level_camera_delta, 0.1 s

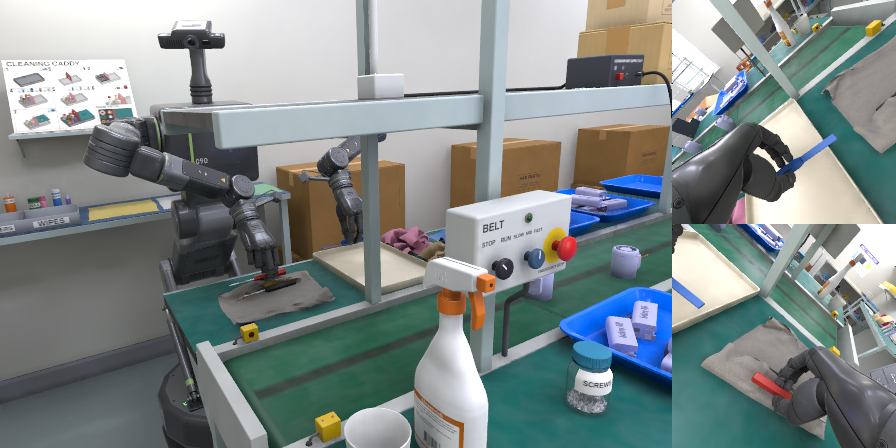R -193 424 1085, 0 100 0, 56 0 -83, 12, tips 16 33 124, 23 60 125, 6 60 125, -10 43 56, -22 42 51. L 21 380 1203, 1 100 -1, -48 2 88, 11, tips 15 -33 124, 23 -59 125, 6 -59 125, -10 -43 55, -22 -42 51. Base. Camera 461, -1 27 96, 100 5 0

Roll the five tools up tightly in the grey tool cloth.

R501505500500502500488t502516495i499491497m500494497r500500500l500500500 L500500500500500500489t501485495i500507498m500507497r500500500l500500500 B500500500
